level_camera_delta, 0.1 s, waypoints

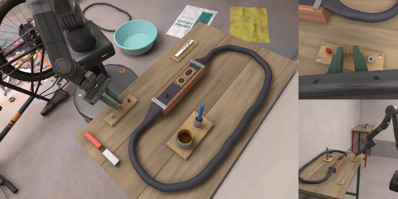R -186 614 370, 69 64 -33, -44 0 -90, 18. Camera 1462, -9 84 53, 99 11 0

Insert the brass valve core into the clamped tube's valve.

R503503499500499501500
